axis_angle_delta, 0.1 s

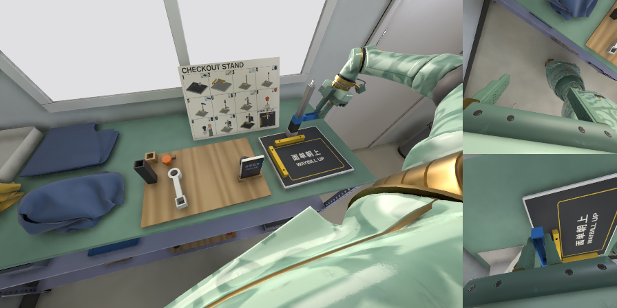R 425 -621 117, 7 25 -97, -97 26 0, 18. L 276 366 346, 0 0 -100, 0 -100 0, 110. Base. Head -30 52. Camera 153 -38 530, 53 -31 -79, -51 -86 0

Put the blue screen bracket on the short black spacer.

right position: -0.1 0.0 0.1; gripper: 4.4
left position: 0.0 0.0 0.0
base: 0.0 0.0 0.0
